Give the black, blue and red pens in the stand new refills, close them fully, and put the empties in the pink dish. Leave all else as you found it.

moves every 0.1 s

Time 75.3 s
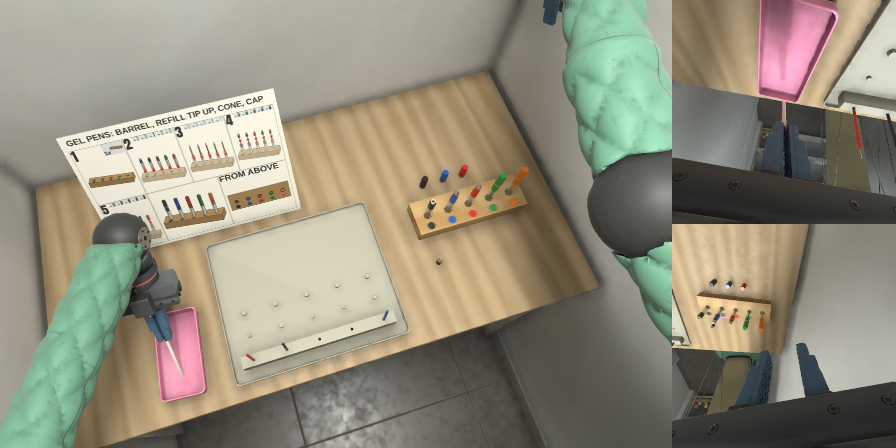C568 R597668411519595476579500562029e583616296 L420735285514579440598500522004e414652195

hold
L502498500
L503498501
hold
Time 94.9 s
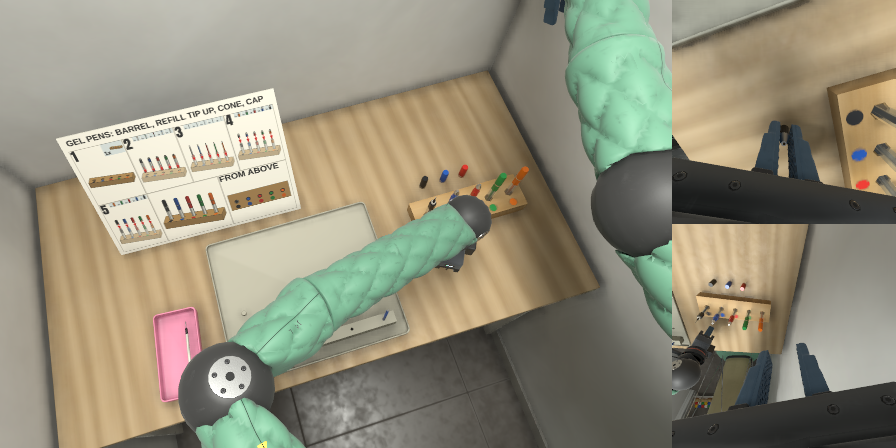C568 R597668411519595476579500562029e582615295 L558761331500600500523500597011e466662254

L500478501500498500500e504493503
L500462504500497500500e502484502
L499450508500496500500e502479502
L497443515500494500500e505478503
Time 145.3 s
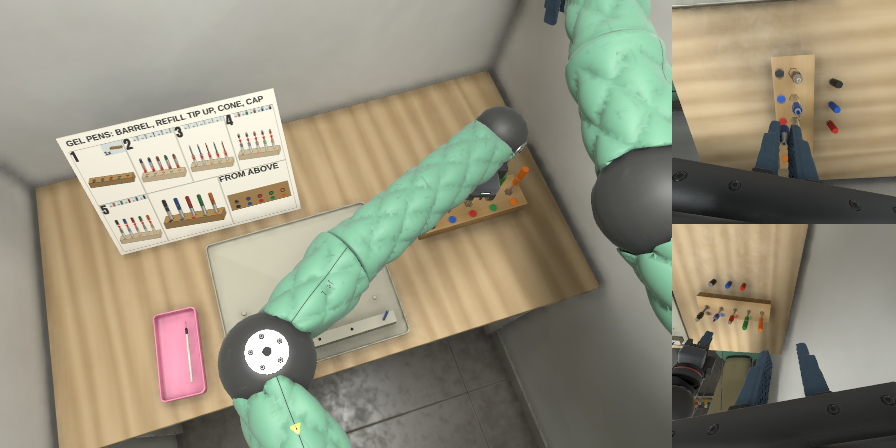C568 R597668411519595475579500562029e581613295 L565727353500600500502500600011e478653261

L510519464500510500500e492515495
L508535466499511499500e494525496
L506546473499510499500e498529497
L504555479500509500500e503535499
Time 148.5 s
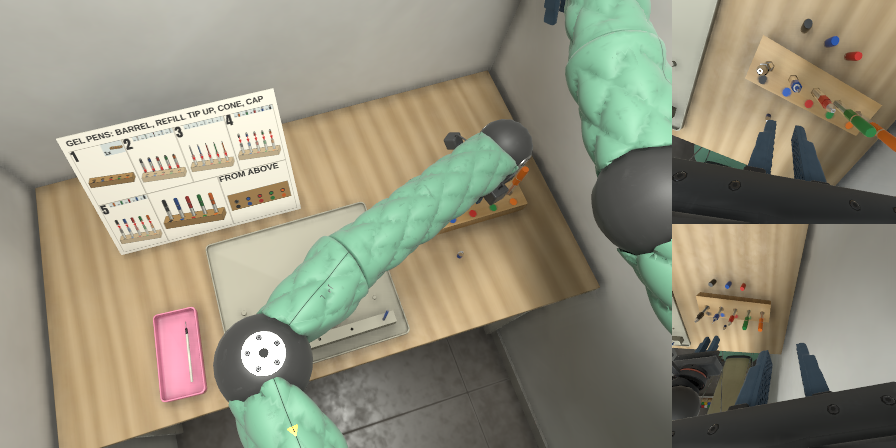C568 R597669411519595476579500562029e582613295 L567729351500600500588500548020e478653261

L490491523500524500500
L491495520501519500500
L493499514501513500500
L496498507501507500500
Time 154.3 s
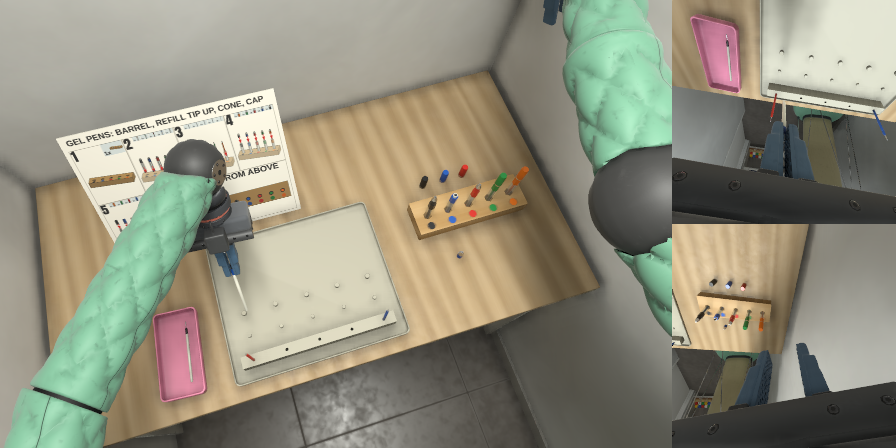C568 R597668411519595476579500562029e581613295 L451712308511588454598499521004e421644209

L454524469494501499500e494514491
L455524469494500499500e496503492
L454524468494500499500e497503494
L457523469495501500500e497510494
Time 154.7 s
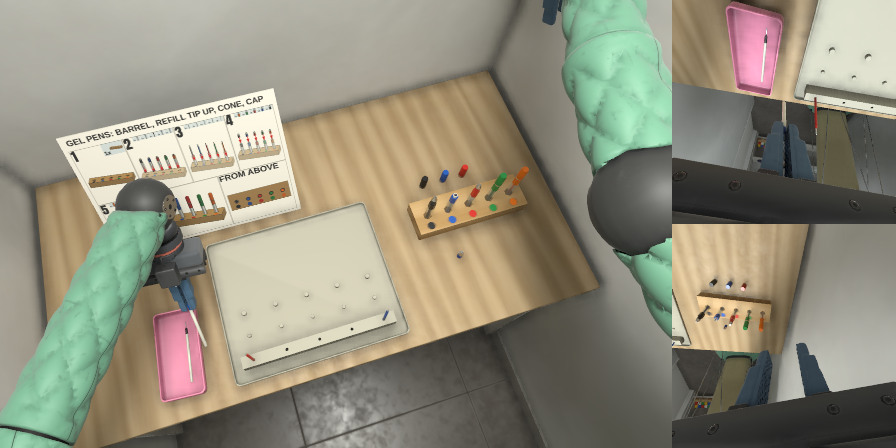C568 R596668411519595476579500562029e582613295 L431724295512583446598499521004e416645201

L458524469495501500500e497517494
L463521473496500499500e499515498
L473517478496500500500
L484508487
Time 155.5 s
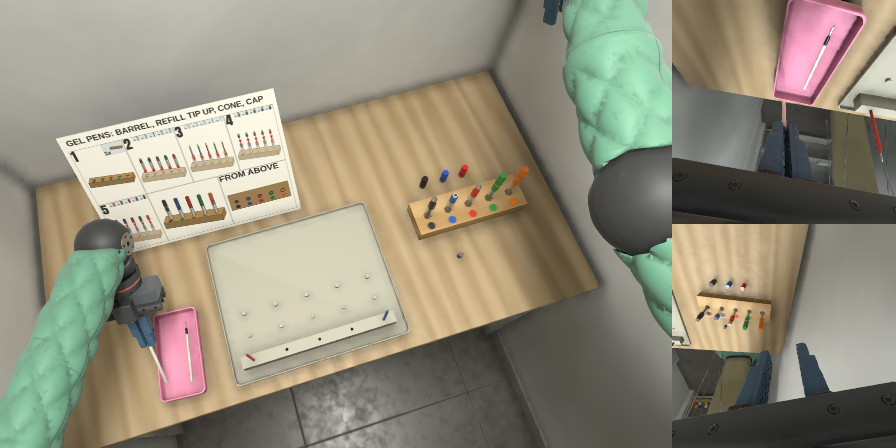C568 R597668411519595476579500562029e582613296 L412735283512579440598500520004e413650194

L501498499
hold
L502498499
L503498500
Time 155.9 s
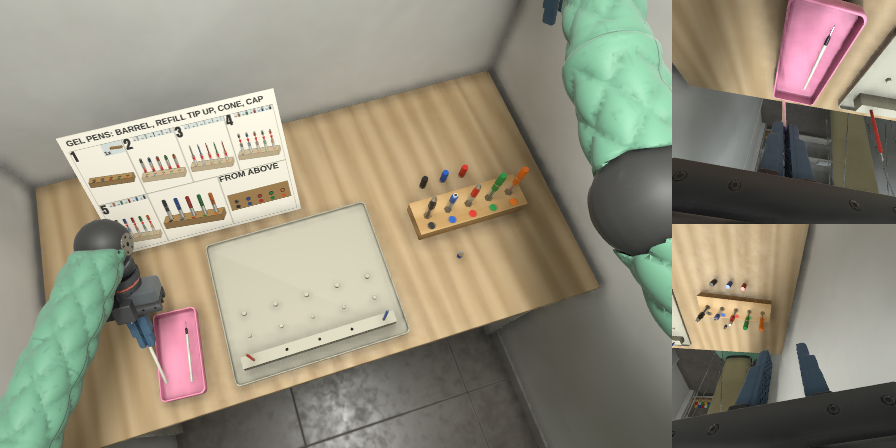C568 R596668411519595476579500562029e582613296 L412735283512579440598500520004e413650194

hold
hold
hold
L502506497500500500509
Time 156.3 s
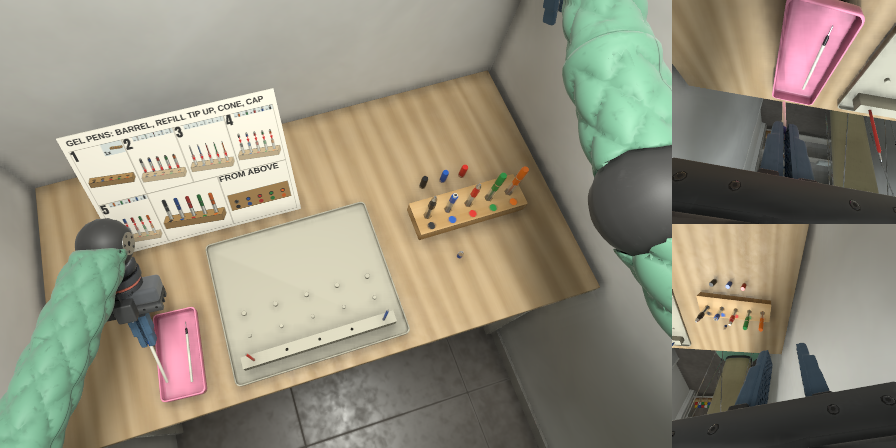C568 R597668411519595476579500562029e582613296 L413735283512579440598500520004e413650194

L503515496
L502522496
L501524499501501501500
L500524505505501501500e507515514
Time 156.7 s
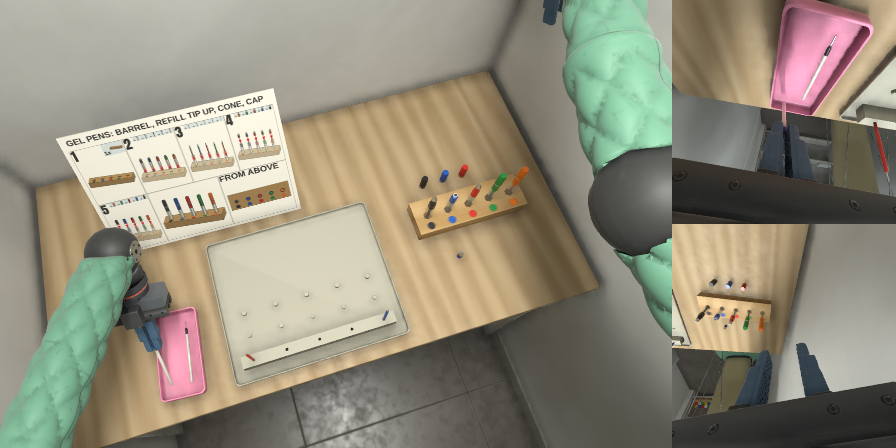C568 R596668411519595476579500562029e582613296 L413744282512579440598500520005e413654195

L500520510509500502500e506510514
L499517514512500503500e505509510
L498517515514500503500e503513505
L498519513514500503500e502515502
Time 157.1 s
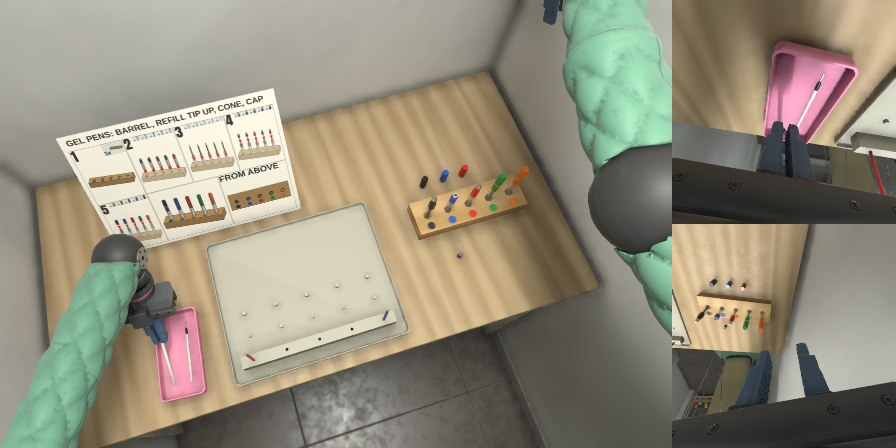C568 R597668411519595476579500562029e581613296 L412753288509588453598500519005e413656194

L498521511514500503500e501515499
L499520509514500503500e500513497
L500521506514500503500e499514495
L501518503512500503500e500511497
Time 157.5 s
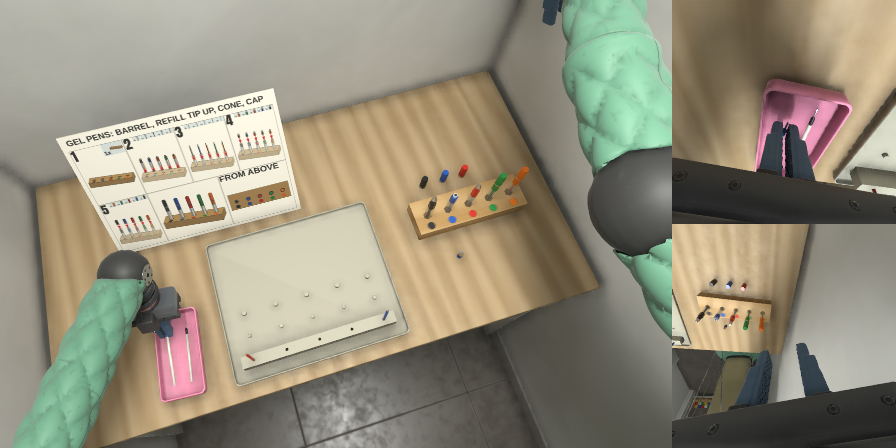C568 R596668411519595476579500562029e582614296 L411763292506596472598500519005e411660189

L501513501510500502500
L501506500
hold
hold
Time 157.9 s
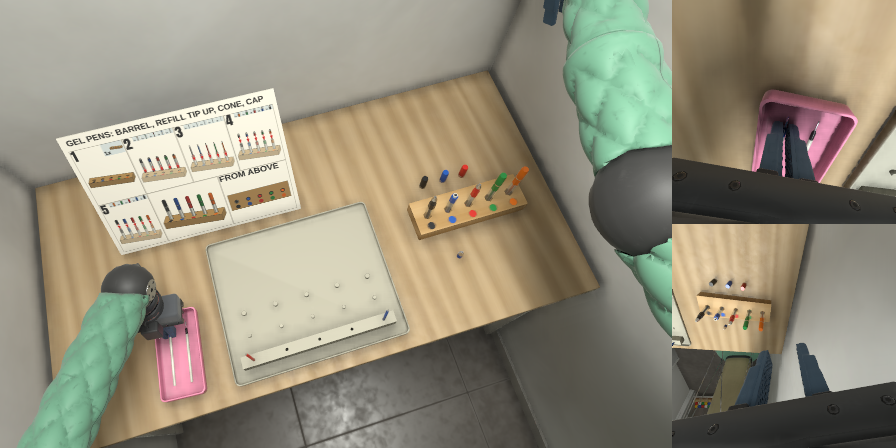C568 R597668411519595476579500562029e582613296 L411767292504598480598500519005e410661186

hold
L501498499500500501514
L501497499500500501505
hold
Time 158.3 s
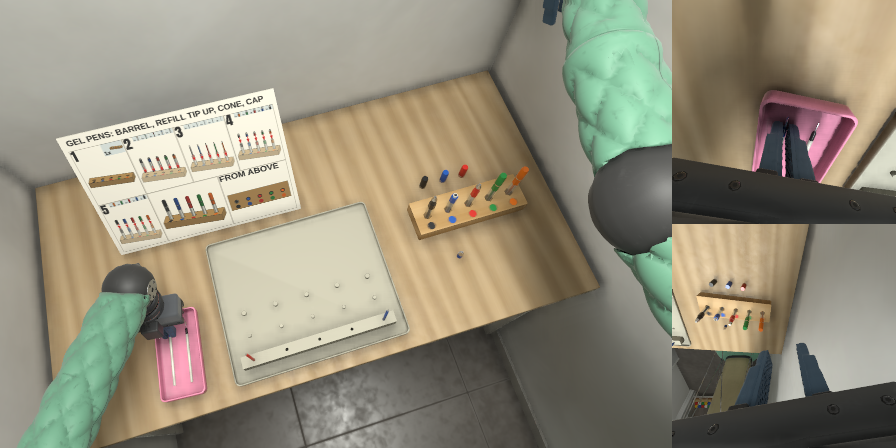C568 R597668411519595476579500562029e582613296 L411767292503598480598500519015e410661186

hold
hold
hold
L502497500501500500500
L502491500503500500500
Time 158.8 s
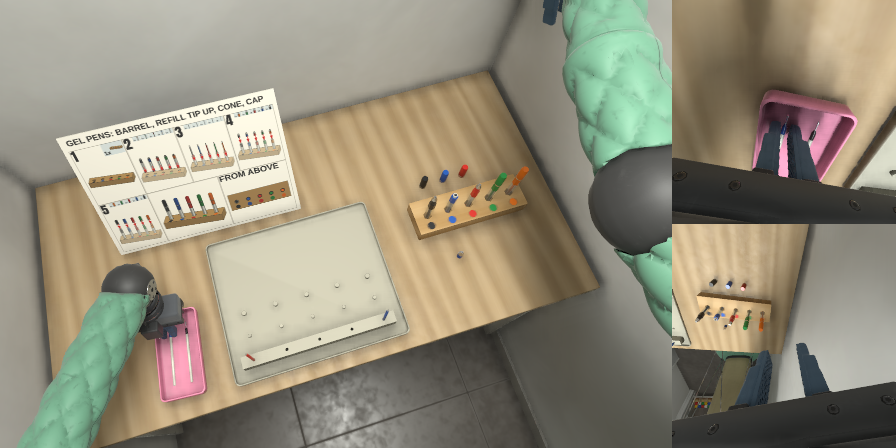C568 R596668411519595476579500562029e582613296 L411767293504598481598500519010e410661185

L501484500505499501500
L500475501508499502500
L501468502510500502512
L503468503510500502500
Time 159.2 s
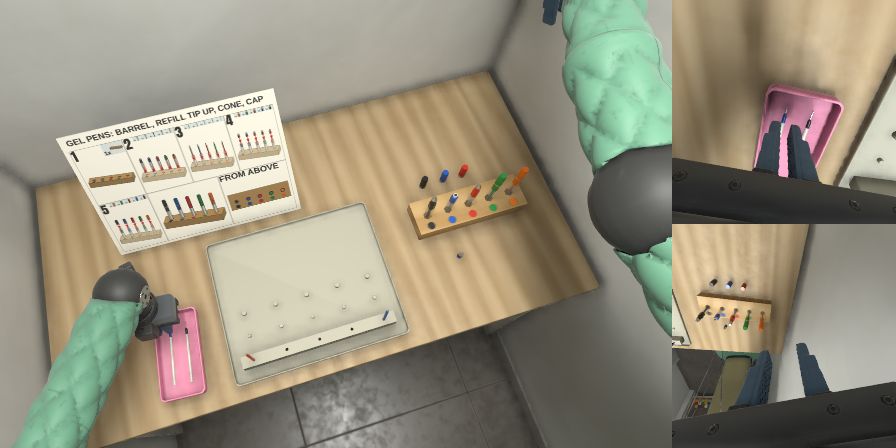C568 R596668411519595476579500562029e582613296 L411758293502600492598500520010e407657177

L508474505508500502500e499493498
L519482511505500501500
L530486516
L543488520
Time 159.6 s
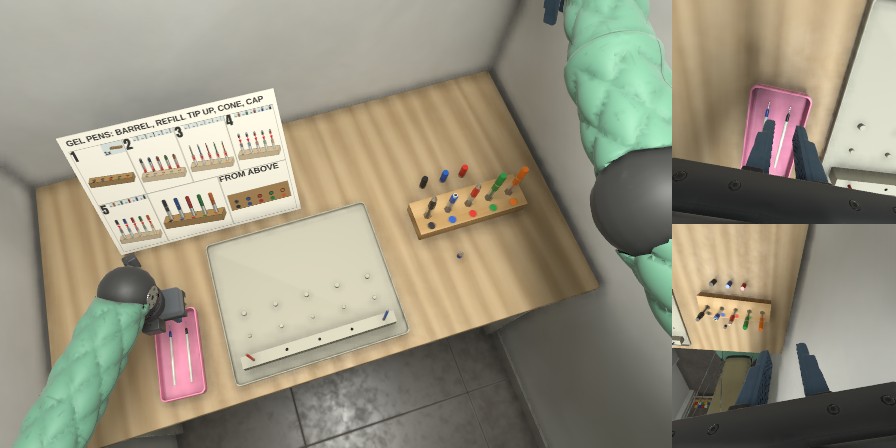C568 R597668411519595476579500562029e582614296 L418749298500600500598500520022e407654177

L553487523e511499535
L559486521e513497540
L561484518e513498536
L563484515e514498537
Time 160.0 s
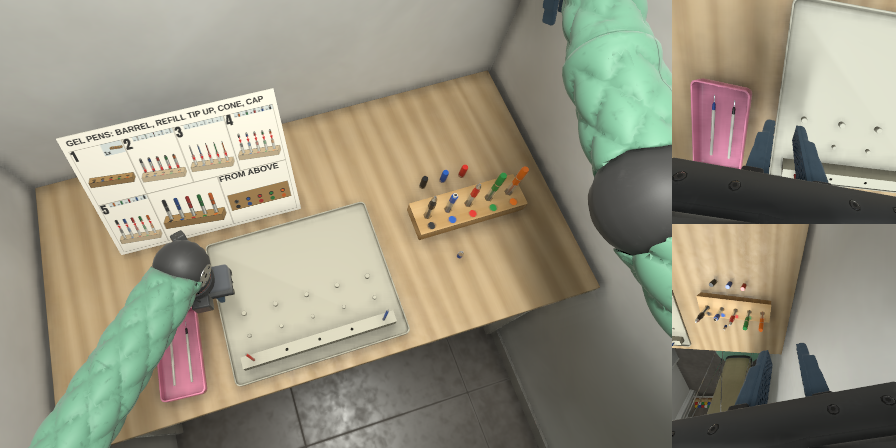C568 R597668411519595476579500562029e582613296 L442744306500600500598500520022e410652188

L562484512
L562485507
L562484504e514499530
L564485499500500500500e515498531
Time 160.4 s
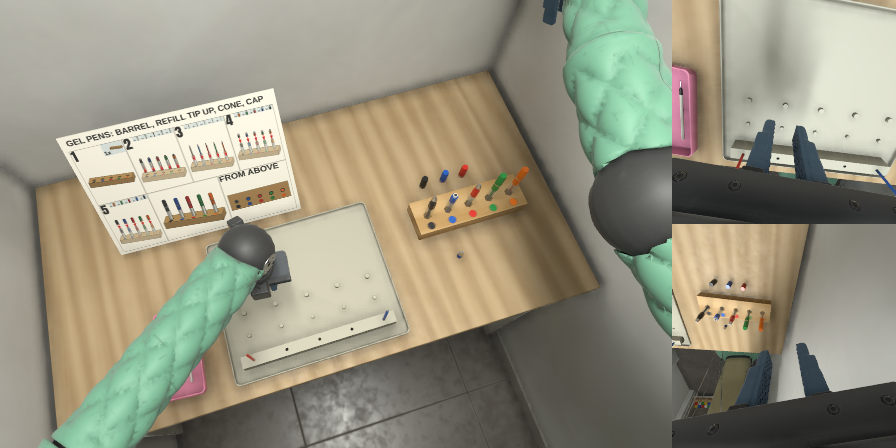C568 R597668411519595476579500562029e582614296 L468738310500600500598500520022e415649199

L563484496e515498529
L563486492e515499528
L563486489e516497528
L563487486
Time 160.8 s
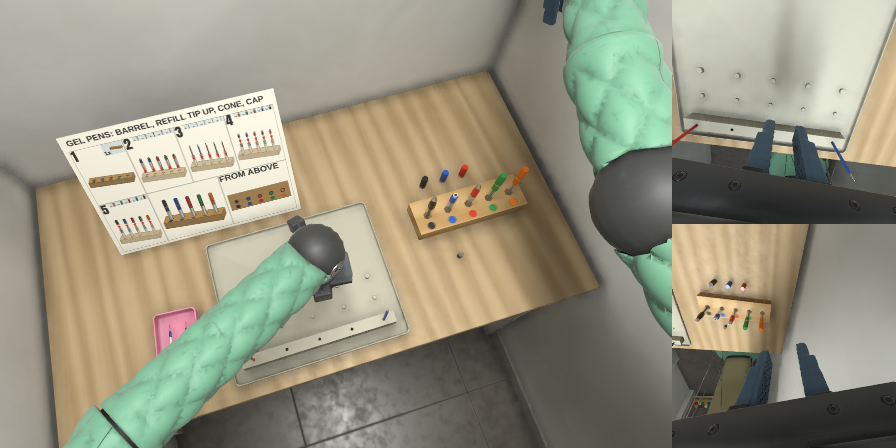C568 R597668411519595476579500562029e582613295 L495732307500600500598500520022e421646209

L561490484
L556492483500499500500
L551494484e517502525
L539497487e515500521
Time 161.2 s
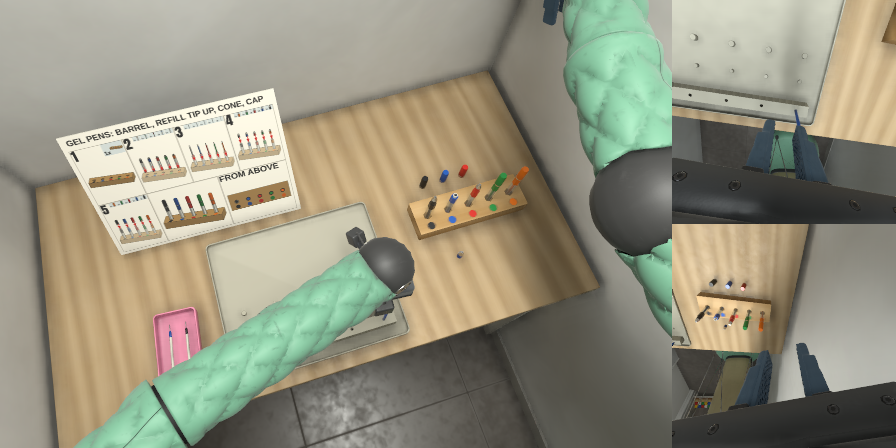C568 R597668411519595476579500562029e582614295 L519729300499600500598501521022e427645218

Re514511513 L525497491e510503514
L512497496e504505507
Le502505504
hold
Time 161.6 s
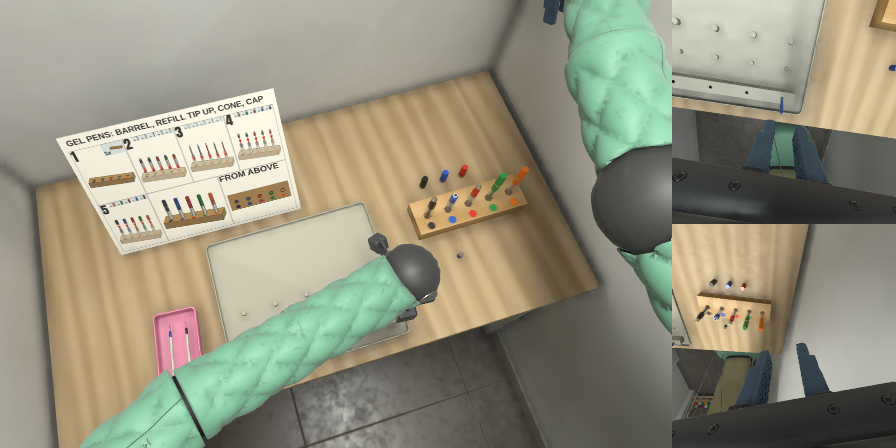C568 R597668411519595476579500562029e581613295 L525729297500600500598500521022e429644221

L501499499
L501500499
L499505500
L498512500
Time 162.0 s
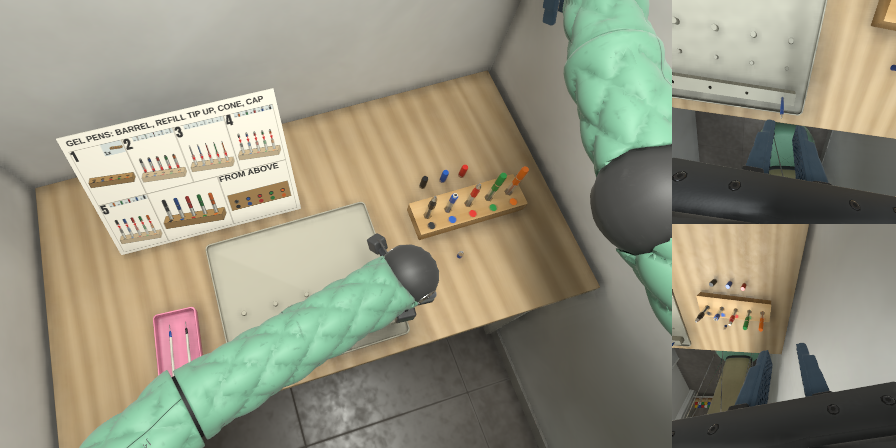C568 R597668411519595476579500562029e582613295 L525730298500600500598500521022e429645221

L498519500
L499523500
L500521499e504513506
L501516499
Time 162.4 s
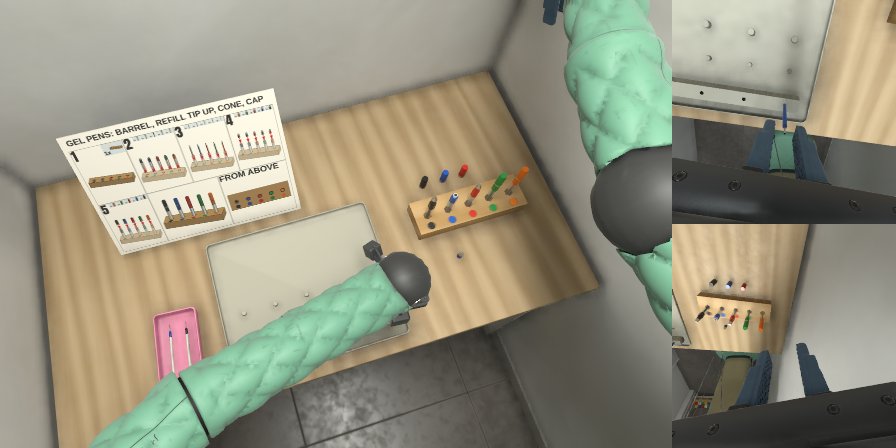C568 R596668411519595476579500562029e582613295 L524740298500600500598500521022e429650222

L502507500500500500500
hold
L501499499
L501499499500500500478
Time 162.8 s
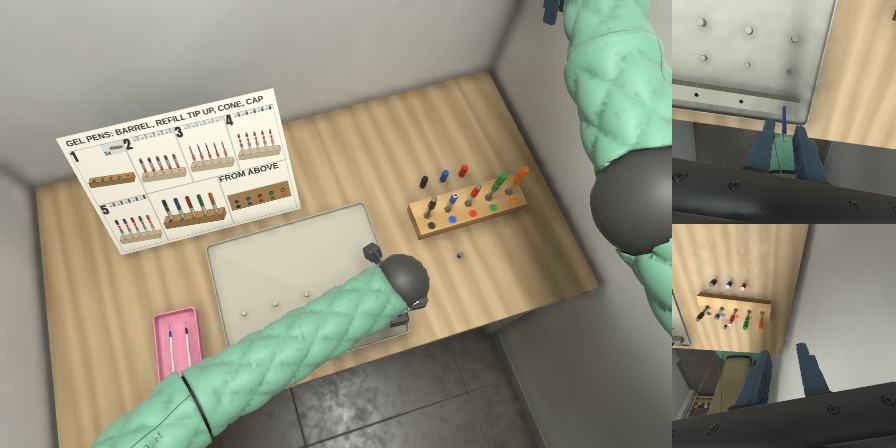C568 R597668411519595476579500562029e582613295 L524742298500600500598500521022e429651222

hold
hold
hold
L501497500
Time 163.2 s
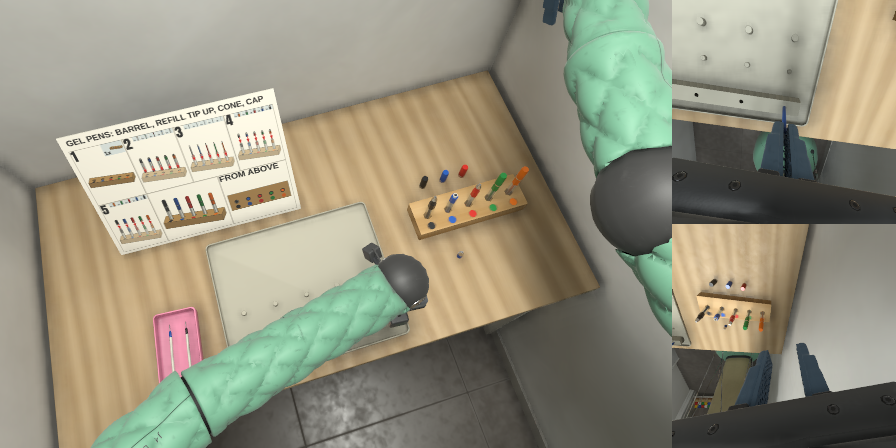C568 R597668411519595476579500562029e582613295 L524742298500600500598500521004e429651222

L501489499
L501480499
L501472499
L502469499
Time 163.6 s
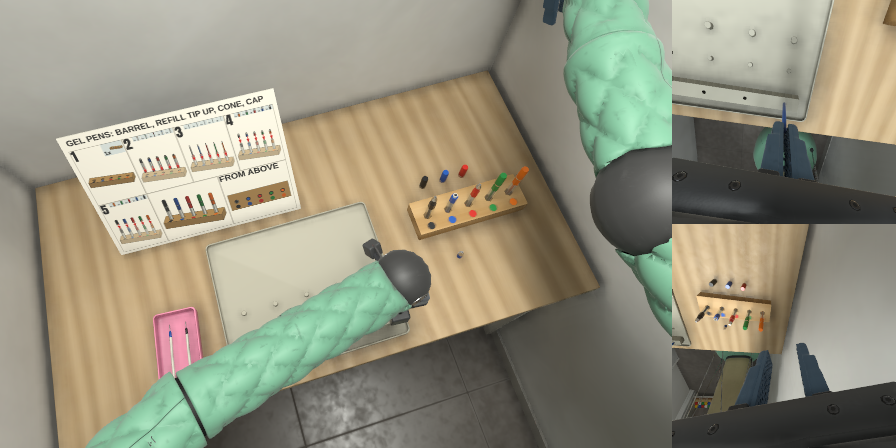C568 R597668411519595476579500562029e582613295 L524735298500600500598500521004e429648221

L502470499e502487502
L501476499
L501485500
hold
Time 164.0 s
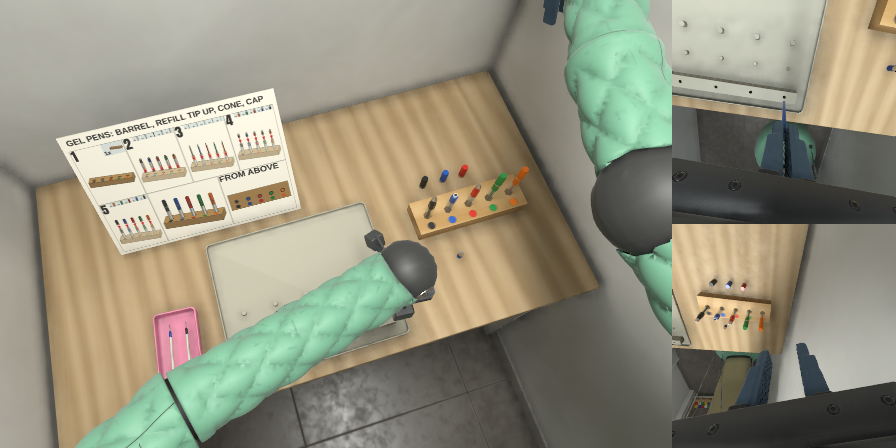C568 R597668411519595476579500562029e582613295 L524725298500600500598500521004e428643220

hold
hold
L505495505500499500500
L509491512500497500500
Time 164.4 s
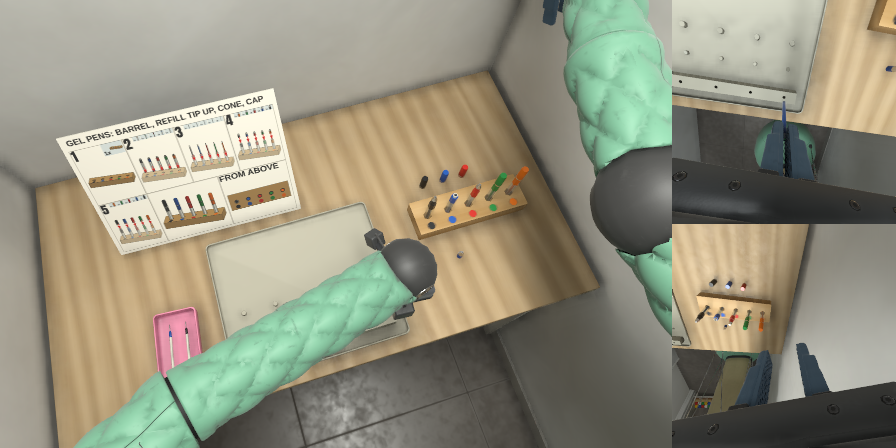C568 R597668411519595476579500562029e582613295 L525725299500600500598500522004e429642221

L515485522500494501500
L520481531501491501500
L525477538501489500500e529494533
L527476541500488500500e533492535
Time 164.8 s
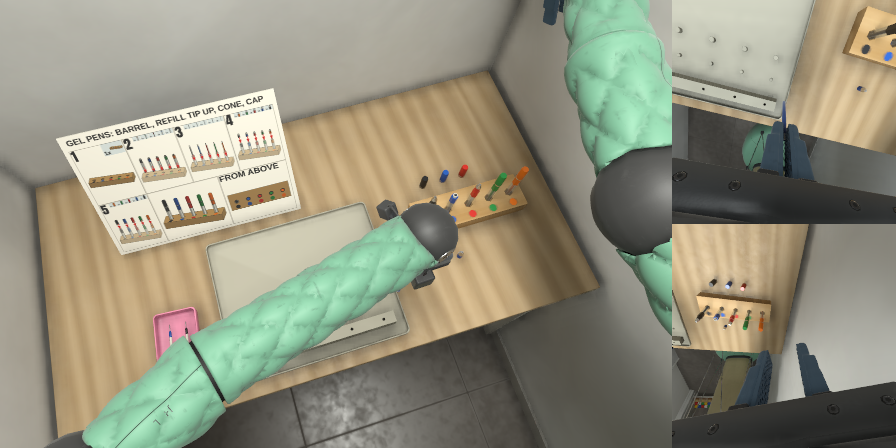C568 R597668411519595476579500562029e582613296 L532718311500600500594500533004e438639231

L528475543500487500500e536495536
L529476544501487500500e539496536
L529478544501487500500
L528480543501487500500
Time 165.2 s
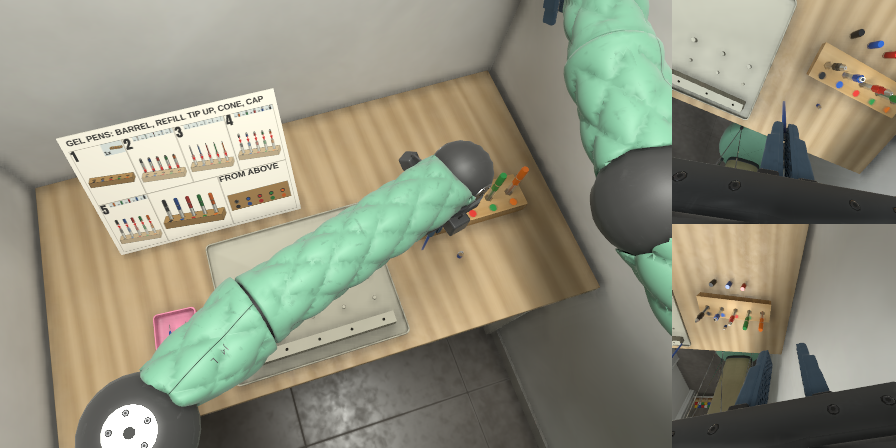C568 R597668411519595476579500562029e581613295 L544708330500600499586500551004e453635244

L529480544501486500500
L529482544501487500500e547500532
L528484542501487500500e548500530
L525486537501488500500e546502527
